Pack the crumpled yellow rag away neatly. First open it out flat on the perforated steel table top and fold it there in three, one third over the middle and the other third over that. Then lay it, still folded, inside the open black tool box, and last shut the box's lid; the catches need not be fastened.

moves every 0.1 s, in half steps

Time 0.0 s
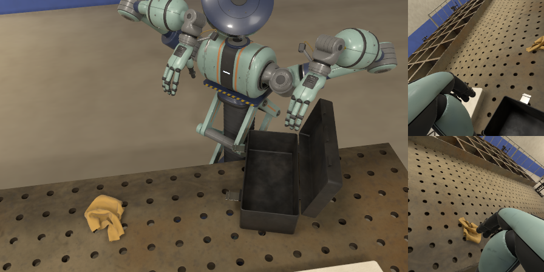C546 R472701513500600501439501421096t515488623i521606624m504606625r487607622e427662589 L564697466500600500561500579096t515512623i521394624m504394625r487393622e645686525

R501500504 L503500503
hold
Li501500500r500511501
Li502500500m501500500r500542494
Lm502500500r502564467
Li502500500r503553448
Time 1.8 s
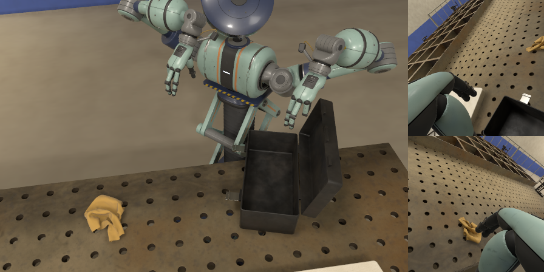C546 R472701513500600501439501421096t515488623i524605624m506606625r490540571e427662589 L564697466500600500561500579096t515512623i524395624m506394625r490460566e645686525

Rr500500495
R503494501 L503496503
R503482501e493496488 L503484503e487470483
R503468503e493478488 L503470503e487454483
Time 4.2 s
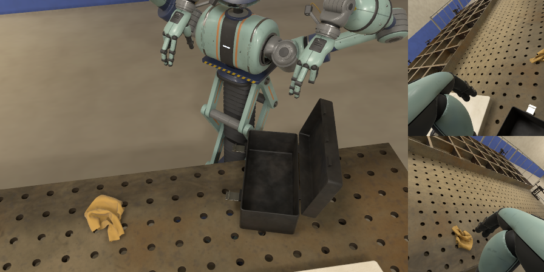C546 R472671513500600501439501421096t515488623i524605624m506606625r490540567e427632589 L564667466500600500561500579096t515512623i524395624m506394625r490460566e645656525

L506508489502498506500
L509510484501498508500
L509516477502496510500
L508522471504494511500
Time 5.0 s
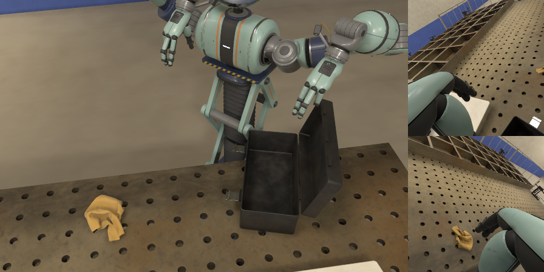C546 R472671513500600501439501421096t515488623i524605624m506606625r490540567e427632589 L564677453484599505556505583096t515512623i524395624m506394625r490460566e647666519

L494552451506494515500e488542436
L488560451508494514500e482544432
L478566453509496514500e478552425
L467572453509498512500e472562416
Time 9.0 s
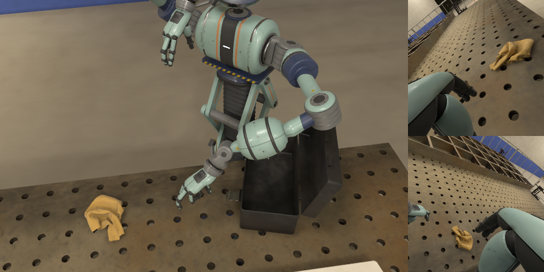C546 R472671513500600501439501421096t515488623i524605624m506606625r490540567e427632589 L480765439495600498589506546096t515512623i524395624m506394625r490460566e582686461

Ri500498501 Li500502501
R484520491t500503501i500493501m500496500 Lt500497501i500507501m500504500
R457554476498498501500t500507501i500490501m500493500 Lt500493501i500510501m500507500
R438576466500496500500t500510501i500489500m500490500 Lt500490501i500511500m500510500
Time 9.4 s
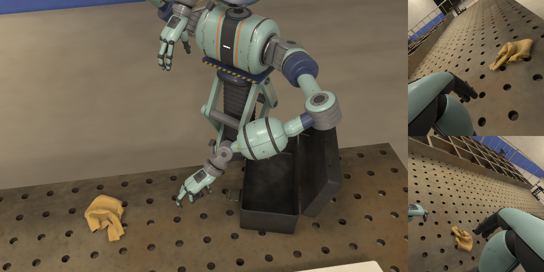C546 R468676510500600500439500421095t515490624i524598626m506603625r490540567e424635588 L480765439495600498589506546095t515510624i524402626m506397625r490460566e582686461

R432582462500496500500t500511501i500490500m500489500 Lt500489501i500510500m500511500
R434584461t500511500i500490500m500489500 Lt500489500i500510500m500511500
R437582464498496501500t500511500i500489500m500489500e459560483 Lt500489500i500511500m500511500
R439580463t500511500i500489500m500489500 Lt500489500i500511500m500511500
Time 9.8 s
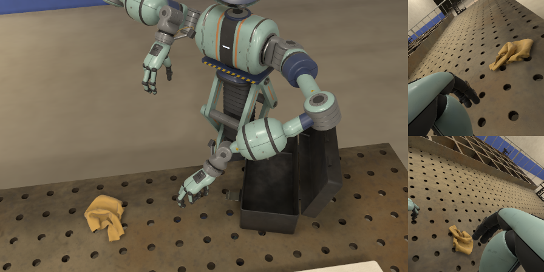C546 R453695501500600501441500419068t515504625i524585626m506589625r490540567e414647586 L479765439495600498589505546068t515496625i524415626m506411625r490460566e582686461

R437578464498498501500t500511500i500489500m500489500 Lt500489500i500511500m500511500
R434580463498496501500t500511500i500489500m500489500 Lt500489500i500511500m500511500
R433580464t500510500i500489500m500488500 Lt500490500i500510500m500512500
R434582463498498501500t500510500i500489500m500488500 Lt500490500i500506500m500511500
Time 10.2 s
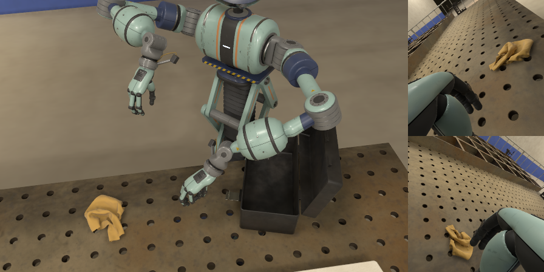C546 R438713492500600500443500418042t515517625i524572626m506576625r490540567e407659584 L479765439495600498589505546042t515483625i524428626m506425625r490460566e582686461

R436580462498496501500t500510500i500494500m500489500 Lt500492500i500504500m500505500
R434580463498496501500t500510500i500496500m500495500 L504498505t500497500m500503500
R435580465498498501500t500504500m500496500e492556473
R437580464498498501500m500499500 Lt500496499i500503499m500504499r500500499
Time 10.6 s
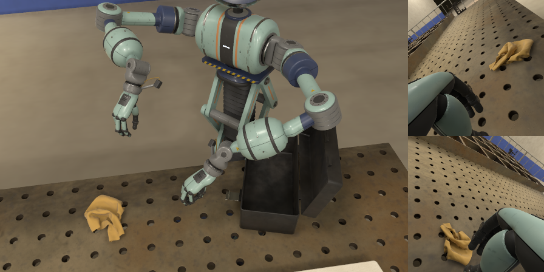C546 R424731484499600500445500416023t515528625i524565626m506566625r490540567e404670582 L480765439495600498589505546030t515477625i524432626m506431625r490460566e582686461

R439580463498496501500t500504499i500497499m500496499r500501499 Lt500498500i500500499m501501500r500501500
R443580464t500502500i500499500m500499500 Li500499500r500501500
R446580465498498501500 Lr500500501
R451580467498498501500i500501500 Lm500499500
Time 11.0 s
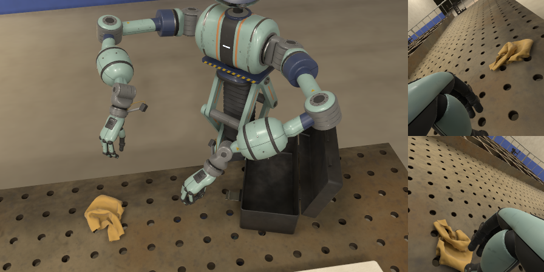C546 R410749475499600500447499415019t515530624i524564626m506564625r490541566e403681577 L480765439495600498589505546028t515475625i524432625m507432625r490460566e582686461

R456578468498498501500 Lr500499500
R458578469498498501500
R463580471498498501500
R466580472498498501500
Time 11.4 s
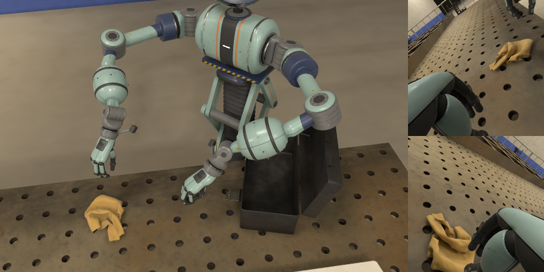C546 R400767468499600500449499414020t515529625i524564625m506564625r490541566e406693571 L480765439495600498589505546029t515475625i524431625m507432625r490460566e582686461

R468578472498498501500
R468576474498498501500
R469572475498498501500
R478554483
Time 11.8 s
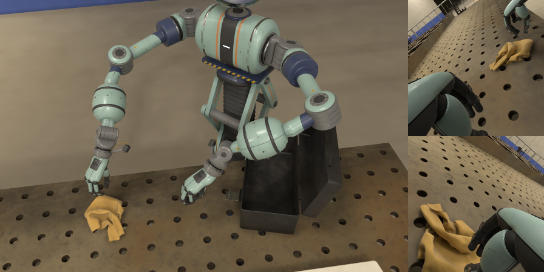C546 R392785461499600499451499413020t515529625i524564625m506564625r490541566e412706562 L480765439495600498589505546029t515475625i524431625m507432625r490460566e582686461

R494524496
hold
R507492508
R507494508500500500500
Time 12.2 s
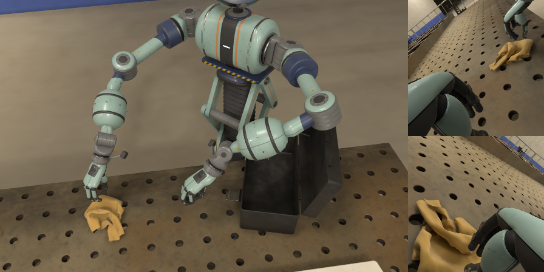C546 R391788459499600499451499413020t515529625i524564625m506564625r490541566e415709560 L480765439495600498589505546029t515475625i524431625m507432625r490460566e582686461

hold
hold
R507520508
R507544508
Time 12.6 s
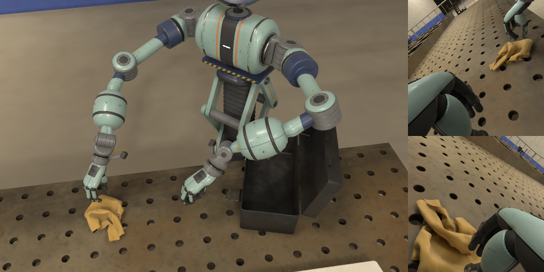C546 R391790459499600499451499413020t515529625i524564625m506564625r490541566e416710560 L480765439495600498589505546029t515475625i524431625m507432625r490460566e582686461

R508548510
R509536512
R511528511
R509520512500500500500
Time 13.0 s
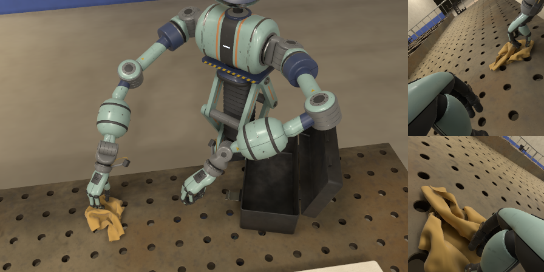C546 R391801459499600499451499413020t515529625i524564625m506564625r490541566e420717557 L480765439495600498589505546029t515475625i524431625m507432625r490460566e582686461

R509504512
hold
hold
hold
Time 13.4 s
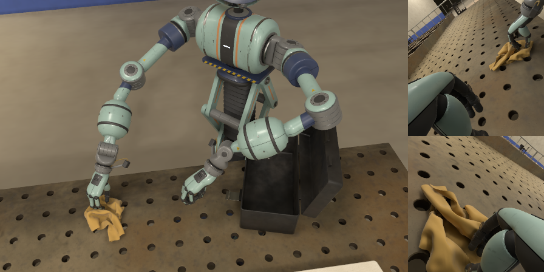C546 R391801459500600499451499413019t515530624i524564625m506564625r490541566e421718556 L480765439495600498589506546029t515475625i524431625m507432625r490460566e582686461

R522504519
R538504526
R550504530t501497500
R553506531t502496501
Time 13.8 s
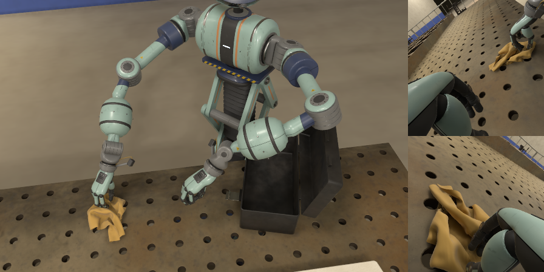C546 R396801461500600499451499413016t514533624i524564625m506564625r490541566e417715560 L480765439495600498589505546029t515475625i524431625m507432625r490460566e582686461

R555506531t502495501m501501500
R555506532500500500500t502494501
R555506532e501500497
R555506531t501494501e504504494
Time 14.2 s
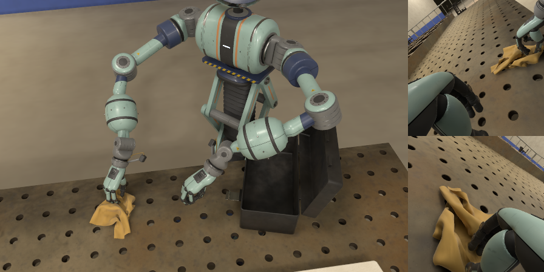C546 R406801466499600498451498413018t515531623i524564625m507565625r490541566e413712563 L480765439495600498589505546029t515475625i524431625m507432625r490460566e582686461

R552506529t501494502
R552508529t500496501m499499500
R554508529t500502500i500498500m499497499
R554508529t501507498i499496499m499495498r500500497
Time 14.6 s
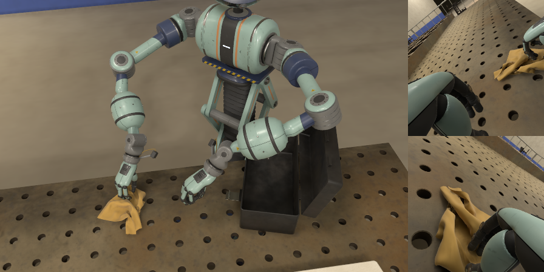C546 R416801471499600498451498413018t515531623i524564625m506564625r490541566e411712566 L480765439495600498589505546029t515475625i524431625m507432625r490460566e582686461

R552508529m500496499
R552506529500500500500t501502500r500500497
R552506529t500497501i501501500m500500501r500500497
R552504529t500496502i501501501m500501501
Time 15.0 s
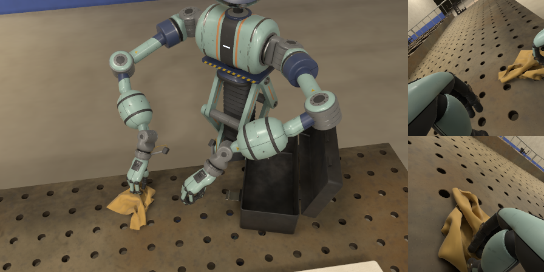C546 R427801476499600498451498413008t515538622i523560624m506560624r490541562e410713567 L480765439495600498589505546029t515475625i524431625m507432625r490460566e582686461

R552506529t500495502r500501498
R549506526r500501500
R533506519r500500502
hold
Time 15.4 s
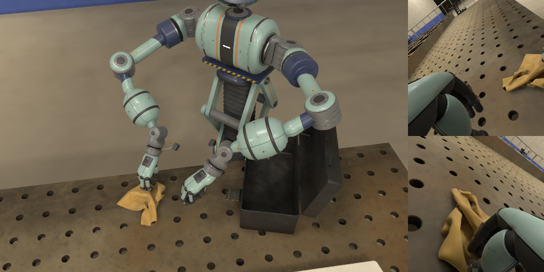C546 R435801480499600498451498413010t515536623i524561625m506561625r490542561e410714567 L480765439495600498589505546029t515475625i524431625m507432625r490460566e582686461

Rt500496501r500499502
Rr500499502
hold
hold
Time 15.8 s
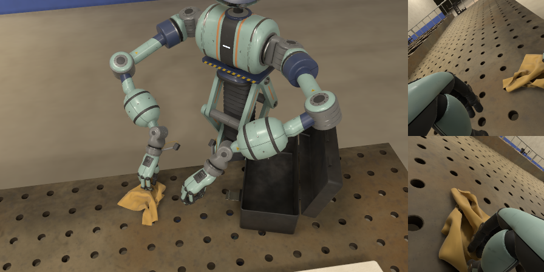C546 R436801480499600498451498413010t515536623i524561625m506561625r490540563e410714567 L480765439495600498589505546029t515475625i524431625m507432625r490460566e582686461

Rr500500501
R506506510 L497502503
R517506523 L487508505499504498500
R526508535 L478512509501508497500
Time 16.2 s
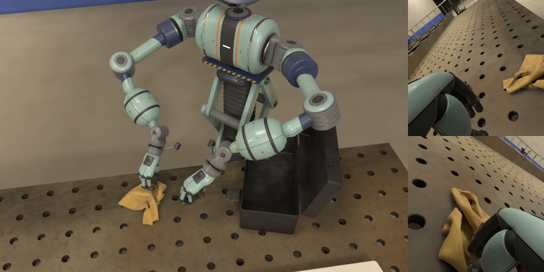C546 R436801481499600498451498413011t515535623i524561625m506561625r490540564e410714568 L479765439495600498589505546029t515475625i524431625m507432625r490460566e581686461

R530508540 L473514508501510497500
R528504539t500496501r500500501 L471516509501510497500
R523490532t500493501i500503500m500503500 L465522509501512497500
R517474521t500490501i500507500m500507500r500500501 L456526513499514498500
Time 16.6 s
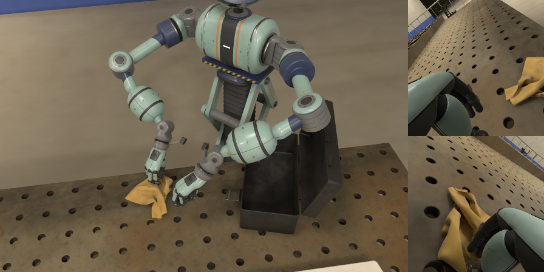C546 R442800488499600498451498413014t515533623i524562625m506561625r490540565e409714570 L471769440497600499593503537029t515475625i524431625m507432625r490460566e572687460

R507458512t500491501i500509500m500509500r500500501 L450530515499516498500
R497454503 L446532516502516499500
R481462490500498500500 L446532514502514499500
R465472477500496500500t500498500 L450532515499512498500
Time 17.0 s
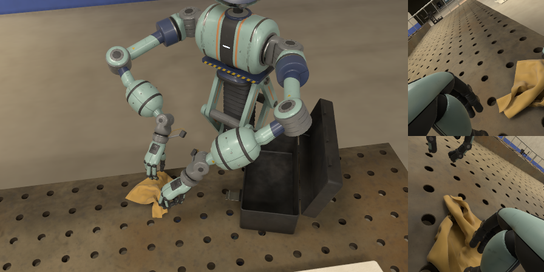C546 R441792488499600498452498413031t515524624i524570625m506570625r490540566e407709572 L459776442499600501596501526029t515475625i524431625m507432625r490460566e559691460

R449482468501494502500 L452532514499510498500
R440490461500492500500 L452530514499510498500
R437494460500492500500 L452530514499510498500e428554523
R437492460500492500500 L452530514499510498500
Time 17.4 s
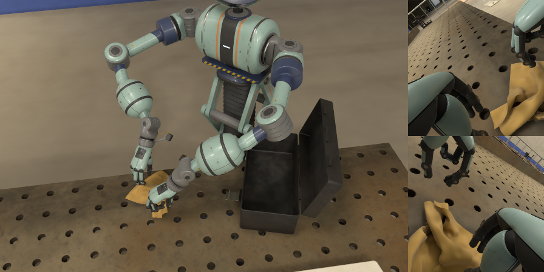C546 R429790479499600499456499410032t515523624i524571625m506570625r490540566e406705571 L448784444501600501598499519029t515475625i524431625m507432625r490460566e546699463

R439492459498492501500 L452528514499510498500
R446494465498494501500 L460526513499508498500
R472496483 L480514510
hold
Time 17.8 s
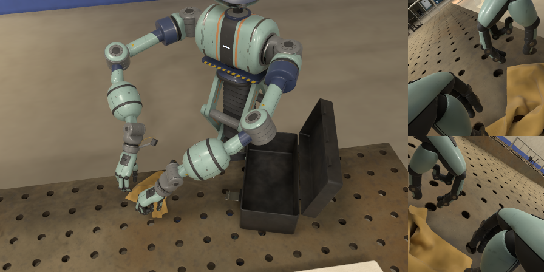C546 R418789472499600498460498408032t515523624i524571625m506570625r490540566e407704569 L439790445502600501599498513029t515475625i524431625m507431625r490460566e537707467

hold
hold
R506526504e519520476 L506520504498504501500
R508552503502502499500 L506544504498508501500
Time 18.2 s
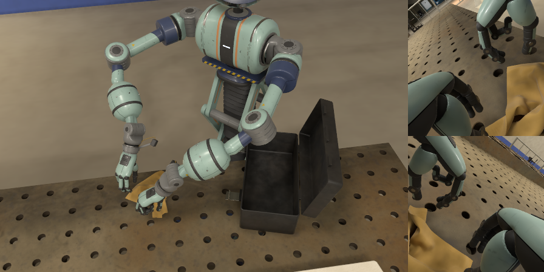C546 R418789471499600498460498408032t515523624i524571625m506570625r490540566e408705569 L439790445502600501599498512029t515475625i524431625m507431625r490460566e537709468

R510556503 L507552506500508500500
R508544503500502500500 L504540505
R506534504 L505530507
R504524505 L510526509497502499500
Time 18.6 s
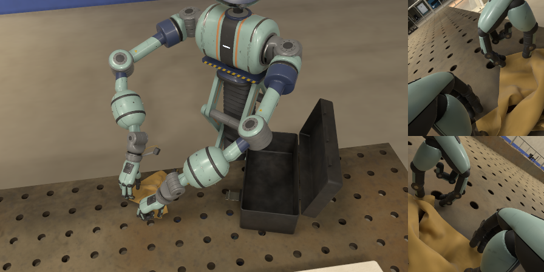C546 R419801471499600498459498409032t515523624i524571625m506570625r490540566e410711566 L438799445501600501600499508029t515476625i524433625m506432625r490460566e535717470

R503516503 L510528509
hold
hold
Rt502498501
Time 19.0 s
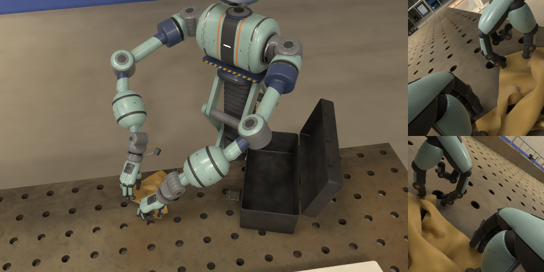C546 R419801471500600498459498409032t513524624i524571625m506570625r490540566e411712566 L438799445501600500600499508029t515476624i524432625m506432625r490460566e534717471

Rt502500501i500499500m500499500 Li500500501m500501501
Rt502503500i500496500m500496500 Li500504500m500504500
Rt501504500
Ri500496500m500496500 Lt500499500i500505500m500505500
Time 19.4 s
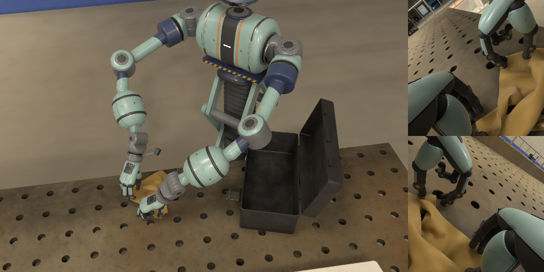C546 R419801472500600498459498409028t514525624i524568625m506567625r490540566e411712566 L438799445500600500600500508027t515476625i523434625m506435625r490460566e534718471

Ri500496500m500496500 Lm500504500
Rt501503500i500496500m500496500 Li500505500m500504500
Ri500496500m500496500 Li500505500m500505500
Rt501503500i500496500m500496500 Li500506500m500505500
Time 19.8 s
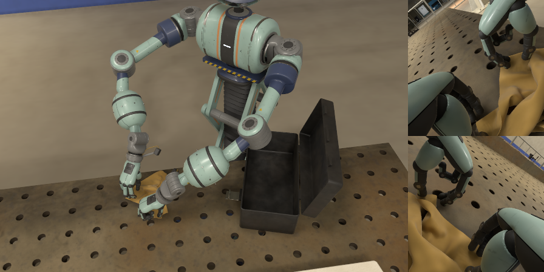C546 R419801472500600498459498409021t514527624i524563625m506563625r490540566e411712566 L438799445500600500600500508024t515477625i524436626m506440625r490460566e534718471

Rt501503500i500496500m500496500 Li500506500m500505500
Ri500496500m500496500 Li500507499m500505500
Rt501503501i500495500m500496500 L516530509t500499500i500508499m500505500
Rt501503501i500495500m500496500 Li500508499m500505500
